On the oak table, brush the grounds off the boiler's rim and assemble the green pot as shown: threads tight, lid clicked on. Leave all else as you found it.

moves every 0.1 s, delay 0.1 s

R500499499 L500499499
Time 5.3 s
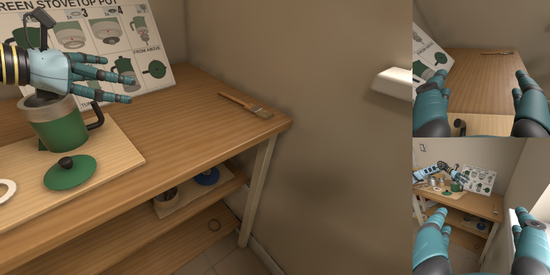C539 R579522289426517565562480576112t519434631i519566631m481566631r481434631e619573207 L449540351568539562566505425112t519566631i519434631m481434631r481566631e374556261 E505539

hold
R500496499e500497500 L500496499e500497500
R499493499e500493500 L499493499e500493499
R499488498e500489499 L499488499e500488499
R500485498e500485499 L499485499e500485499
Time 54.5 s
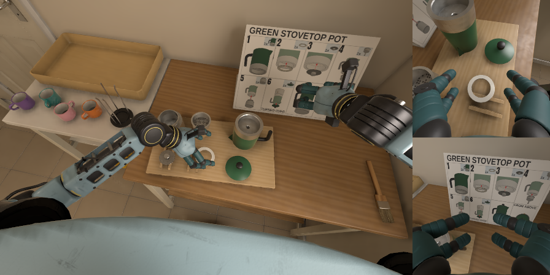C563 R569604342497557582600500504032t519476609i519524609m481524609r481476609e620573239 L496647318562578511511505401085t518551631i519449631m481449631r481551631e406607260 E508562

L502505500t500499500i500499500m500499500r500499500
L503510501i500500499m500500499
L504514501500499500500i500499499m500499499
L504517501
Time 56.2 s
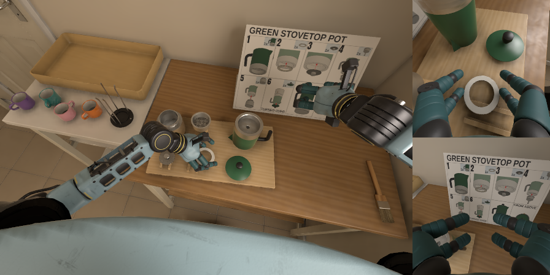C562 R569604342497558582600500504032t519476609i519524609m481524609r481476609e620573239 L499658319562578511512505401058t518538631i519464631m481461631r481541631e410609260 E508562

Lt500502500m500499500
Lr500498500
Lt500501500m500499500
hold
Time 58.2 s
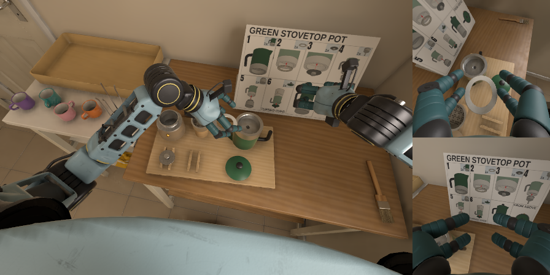C563 R569604342497558582600500504032t519476609i519524609m481524609r481476609e620573239 L517613329568572512515502401060t518538631i519462631m481462631r481538631e427607281 E508562

L535520518500497493500
L525533513500498494500
L514534508500498495500r500499500
L506528503
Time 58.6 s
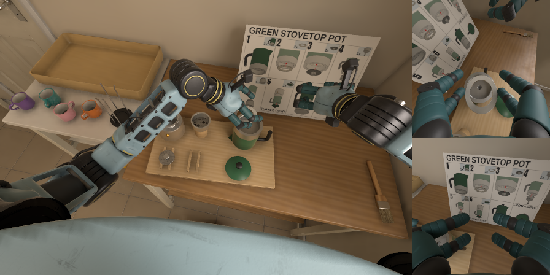C563 R569604342497558582600500504032t519476609i519524609m481524609r481476609e620573238 L529619336573567513518500402060t518538631i519462631m481462631r481538632e434608281 E508562

L501518500
L499508499501499499500m500501499
hold
hold
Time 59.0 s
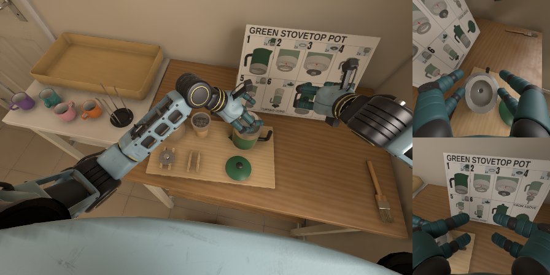C563 R569604342497558582600500504032t519476609i519524609m481524609r481476609e620573238 L531625336574565514519500402060t518538631i519462631m481462631r481538631e434609279 E508562

hold
L500502500r500498499
L502505500m500501500
L504508501
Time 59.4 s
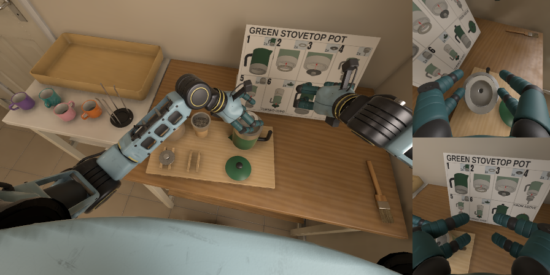C563 R569604342497558582600500504032t519476609i519524609m481524609r481476609e620573239 L531625337574565515519500402060t518538631i519462631m481462631r481538631e435609279 E508562

L505511501499500500500
L505512501
L504512501
L502509500r500499500
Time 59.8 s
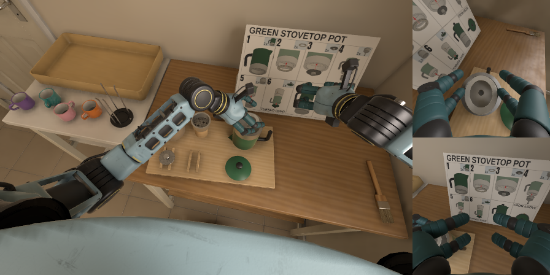C563 R569604342497558582600500504032t519476609i519524609m481524609r481476609e620573239 L533629337574565514519499402060t518538631i519462631m481462631r481538631e437609279 E508562

L500506500m500501501
hold
L499501499
hold
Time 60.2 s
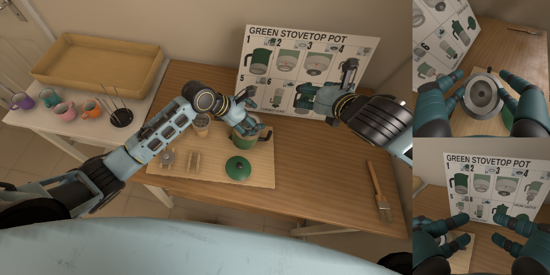C563 R569604342497557582600500504032t519476609i519524609m481524609r481476609e620573239 L534631338575565514519499402060t518538631i519462631m481462631r481538631e437609279 E508562

Lr500499501
hold
Lt500506500i500494500m500495500r500505501
Lt500508500i500492500m500491500r500509500
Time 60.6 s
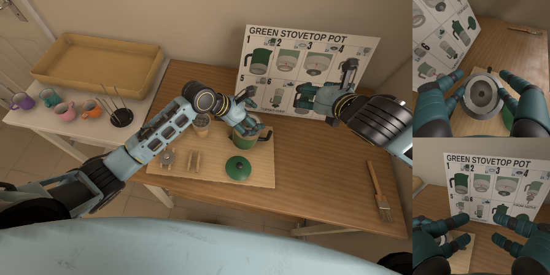C562 R569604342497557582600500504032t519476609i519524609m481524609r481476609e620573239 L534631338574565515519500402060t518538631i519462631m481462631r481538631e437609279 E508562

Lm500490500r500509500
Lm500490500r500506500
Li500498500m500495500r500501500
Lm500498499
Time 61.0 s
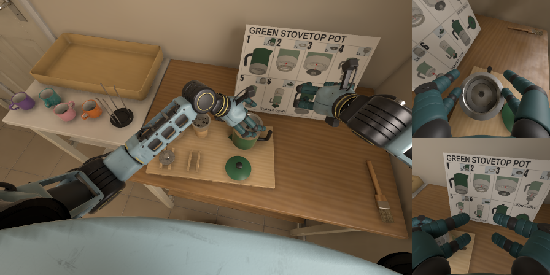C563 R569604342497558582600500504032t519476609i519524609m481524609r481476609e620573239 L534632338574565514519499402075t518546631i519455631m481453631r481547632e437609279 E508562

Lm500501499r500499499
Lm500502500
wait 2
L499496499
L497492498
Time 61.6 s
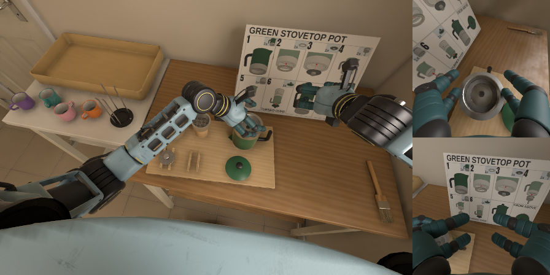C563 R569604342497558582600500504032t519476609i519524609m481524609r481476609e620573239 L534632338574565514519499402075t518546631i519454631m481453631r481546631e437609279 E508562

L490487496500498501500
L480485494499496501500t500494500i500506500m500505500r500494500
L463489489499493502500t500490500i500510500m500511500
L447495485498491503500t500495500i500505500r500494500
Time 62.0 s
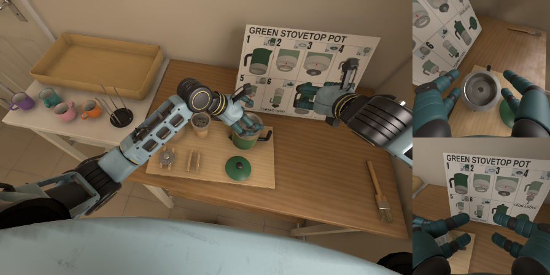C563 R569604342497558582600500504032t519476609i519524609m481524609r481476609e620573238 L527627336573566517524499403066t518541631i519459631m481458631r481542631e432610277 E508562

L434504480498488504500t500495500i500505500m500504500r500494500
L427511479498486504500t500499500i500502500m500501500r500498500
L424517477498486504500t500495499i500507499m500506499r500493500
L423520477499486504500t500498500i500502500m500502500r500497500
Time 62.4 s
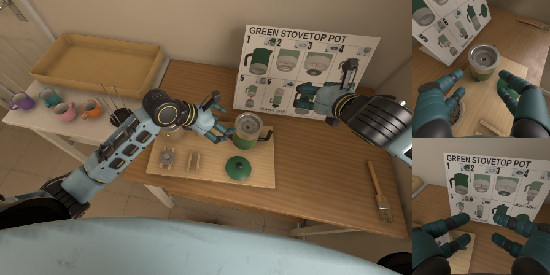C563 R569604342497557582600500504032t519476609i519524609m481524609r481476609e620573239 L503630329566570527539498408057t518537631i519463631m481463631r481538631e414610262 E508562

L424523477499486504500t500496500i500505500m500505500r500494500
L426524478499485504500t500501500i500499500m500499500r500500501
L431526479499486504500t500501500r500501500
L437526482499487503500
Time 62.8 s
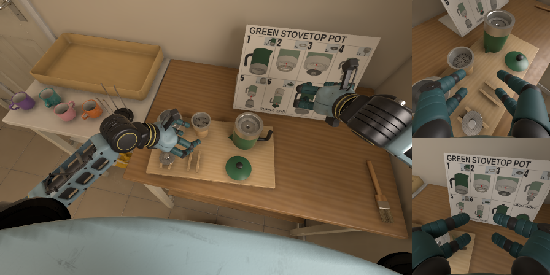C562 R569604342497557582600500504032t519476609i519524609m481524609r481476609e620573239 L477638322558573537555499416054t518535631i519465631m481466631r481535631e396601243 E508562

L451522486500490502500e477472468
L466517490500492502500e486481478
L482511494e494490488
hold
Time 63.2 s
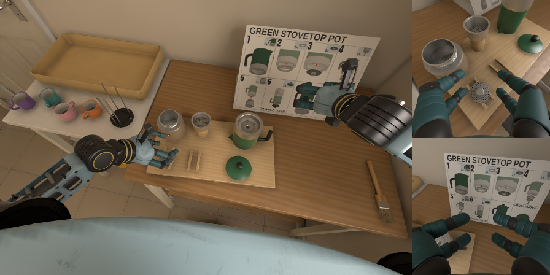C562 R569604342497558582600500504032t519476609i519524609m481524609r481476609e620573239 L464645318553574542563500422055t518535631i519464631m481465631r481536631e390593234 E508562

hold
hold
L499499499
Lt500494500i500506500m500506500r500494500
L500501500t500499500i500502500m500502500r500498500
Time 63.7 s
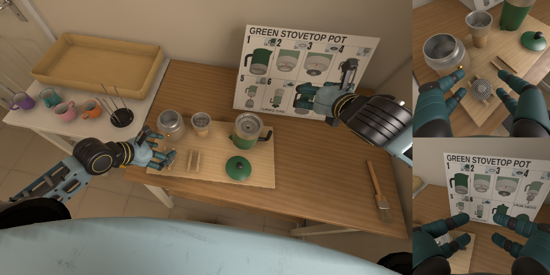C562 R569605342497557582600500504032t519476609i519524609m481524609r481476609e620573239 L463646318552574542563500422053t518534631i519465631m481465631r481535631e390593234 E508562

L501503500t500495499i500508499m500508499r500492499
L502506501t500495500i500505500m500505500r500495500
L503508501i500505500m500505500r500495500
L504511501t500496501i500504501m500504501r500496501
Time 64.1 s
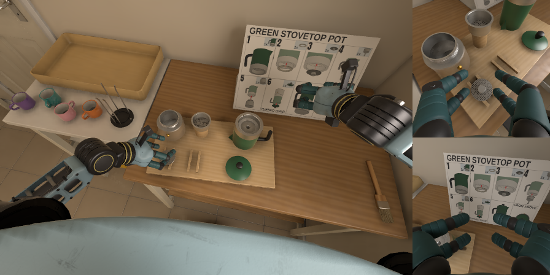C562 R569605342497558582600500504032t519476609i519524609m481524609r481476609e620573239 L464647319552574542563500422041t518528631i519472631m481472631r481528631e391594234 E508562

L504514501t500496500i500504500m500504500r500496500
L503514501i500505499m500506499r500495499
L502514501i500502500m500502500r500498500
L501512500t500496499i500506499m500506499r500494499
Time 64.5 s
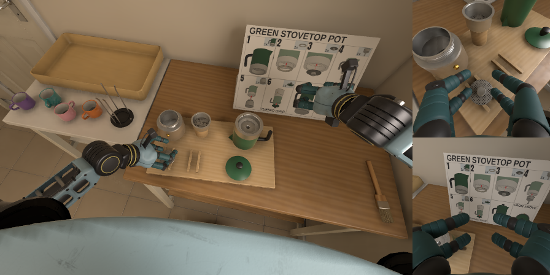C562 R569605342497558582600500504032t519476609i519524609m481524609r481476609e620573239 L465652319552574542563500422033t518525631i519476631m481476631r481524631e393596235 E508562

L501511500t500496500i500503500m500504500r500497500
L500508499i500504500m500504500r500496500
L500505499t500497501i500503501m500504501r500497501
Lt500496501i500503501m500504501r500497501
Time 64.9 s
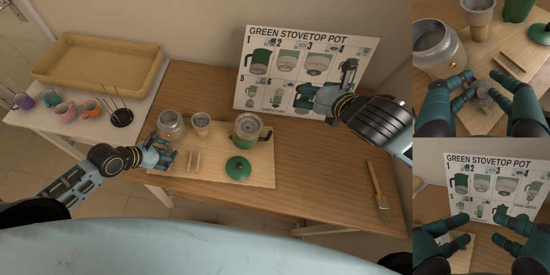C562 R569605342497558582600500504032t519476609i519524609m481524609r481476609e620573239 L465656320552574542563500422025t518521631i519480630m481480631r481521630e394598235 E508562

Lt500496500i500504500m500504500r500496500
Lt500495500i500505500m500505500r500495500
Lt500494500i500505500m500506500r500495500
Lt500495500i500505500r500499500
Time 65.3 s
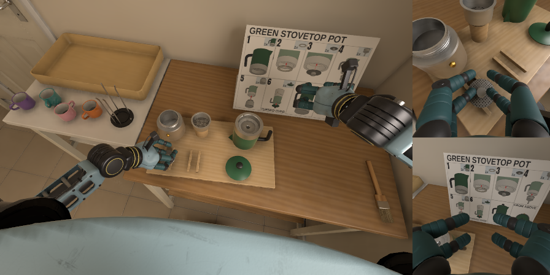C562 R569605342497558582600500504032t519476609i519524609m481524609r481476609e620573239 L465656320552574542563500422014t518515631i519485631m481484632r481517631e394598235 E508562

Lt500495500i500505500m500501500r500500499
Lt500495500i500505500m500501499r500500499
L500501499t500495500i500505500
Lt500495500i500505500
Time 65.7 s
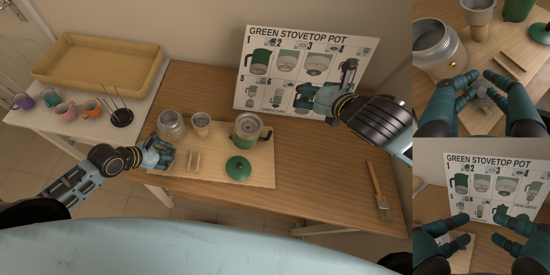C562 R569605342497558582600500504032t519476609i519524609m481524609r481476609e620573239 L465656320552574542563500422002t518509631i519490631m481484631r481518631e394598235 E508562

Lt500496500i500505500
Lt500499499i500502499m500503499r500497499
Lt500496497i500507496m500509497r500492497
L500498499t500498498i500504497m500506498r500495498
L501493499i500503498
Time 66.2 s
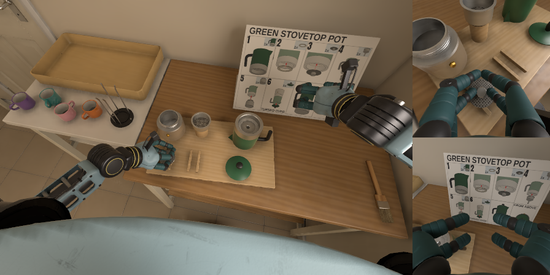C562 R569605342497558582600500504032t519476609i519524609m481524609r481476609e620573239 L465656320552574542563500422000t518506630i519493630m481485631r481517630e394598235 E508562

L506483501500501500500r500496499
L513473503
L525464507500502500500
L537459510500503500500
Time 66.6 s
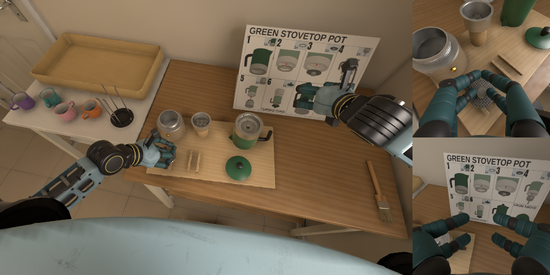C562 R569605342497558582600500504032t519476609i519524609m481524609r481476609e620573239 L467651320552574542563500422000t518506630i519493630m481485631r481517631e394598236 E508562

L548459513500504500500
L555460514500504500500
L559463515500504499500
L562466516501504499500
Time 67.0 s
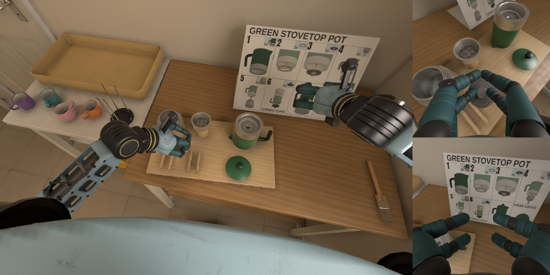C562 R569605342497558582600500504032t519476609i519524609m481524609r481476609e620573239 L485636325553575539559500419000t518506630i519493630m481485631r481517631e407609249 E508562

L563470516501505499500
L564473516500505500500
L565478516500504500500
L565484516
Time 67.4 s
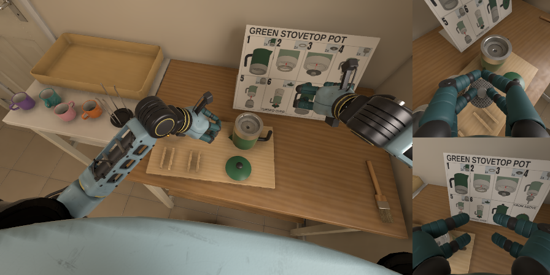C563 R569605342497558582600500504032t519476609i519524609m481524609r481476609e620573239 L508625331556575536555500416000t518506630i519493630m481485631r481517631e427613266 E508562

L561493515
L553502513501501499500
L538508509
L523511505
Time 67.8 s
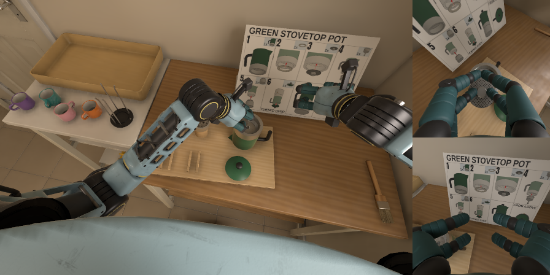C563 R569605342497558582600500504032t519476609i519524609m481524609r481476609e620573238 L529623337556575536553500415000t518506630i519493630m481485631r481517631e443611274 E508562

R498499499 L510509502
L503505500
hold
hold
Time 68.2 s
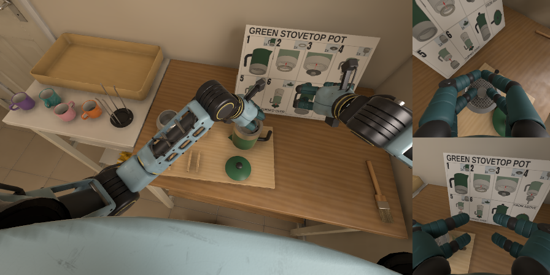C563 R569605342497558582600500504032t519476609i519524609m481524609r481476609e620573239 L534626338556574536553501415000t518506630i519493630m481485631r481517631e445611274 E508562

hold
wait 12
L499502500
L499504500
L499508500
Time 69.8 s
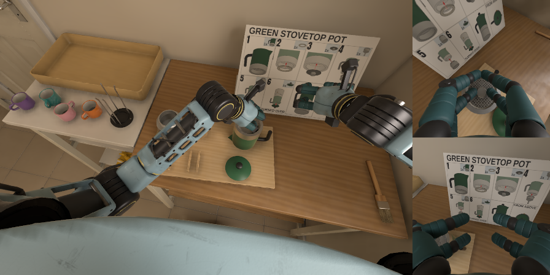C563 R569605342497558582600500504032t519476609i519524609m481524609r481476609e620573239 L534626338557574536553500415000t518506630i519493630m481485631r481517631e445611274 E508562

L499511500499500500500
L499514500e497500501
L499514500
L499512500
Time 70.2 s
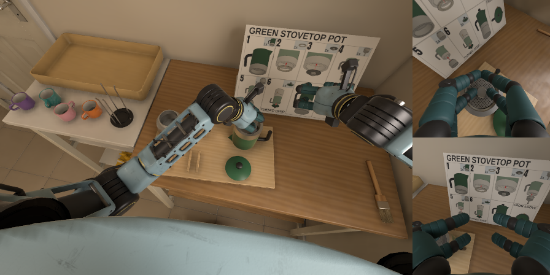C563 R569605342497558582600500504032t519476609i519524609m481524609r481476609e620573239 L534631338556575535553500415000t518506630i519493630m481485631r481517631e444611274 E508562

L499510499
L499508499
L499506499
L498505499
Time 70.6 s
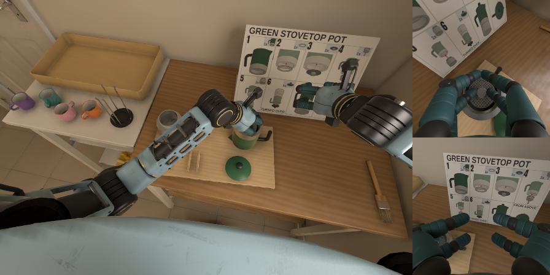C563 R569605342497558582600500504032t519476609i519524609m481524609r481476609e620573239 L534634338557575535553500415000t518506630i519493630m481485631r481517631e444612273 E508562

L498503499
hold
hold
hold
L499503499500503500500
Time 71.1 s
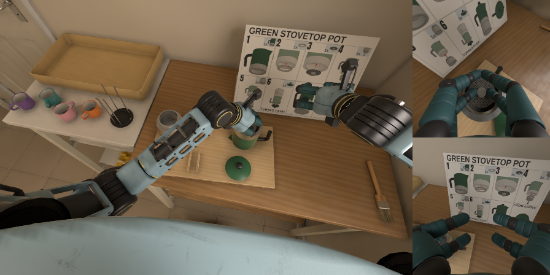C562 R569605342497557582600500504032t519476609i519524609m481524609r481476609e620573239 L534635339557574535553500415000t518506630i519493630m481485631r481517631e444612273 E508562

L499503499500507500500
L499503499500514500500
L499503499499520500500
L499503499499526500500
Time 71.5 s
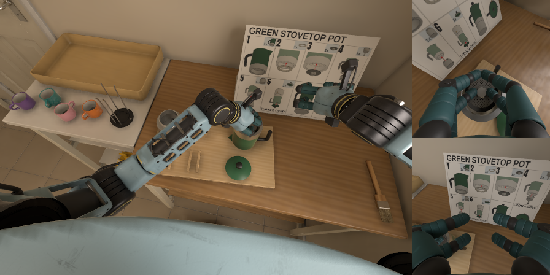C562 R569605342497557582600500504032t519476609i519524609m481524609r481476609e620573239 L534635339561574527540500409000t518506630i519493630m481485631r481517630e442610277 E508562

L499503499499529500500
L499503499500529500500
L498503499500526500500
L498503499500520500500
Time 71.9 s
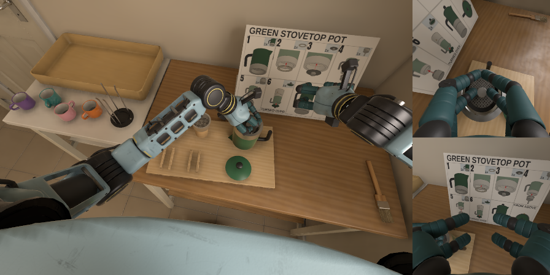C562 R569605342497557582600500504032t519476609i519524609m481524609r481476609e620573239 L535635338567574505508500400000t518506630i519493630m481485630r481517631e441606285 E508562

L498503499500514500500
L498503499500508500500
hold
hold
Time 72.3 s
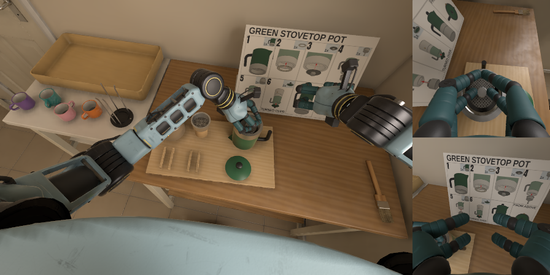C562 R569605342497557582600500504032t519476609i519524609m481524609r481476609e620573239 L534635337567574497495500400000t518506630i519493630m481485630r481517631e442604287 E508562

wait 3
Lt500500499i500501499m500503499r500496499
Lt500507501i500494501m500498500r500501500
Lt500514501i500486501m500493501r500504501
Lt500515501i500485501m500492501r500506501
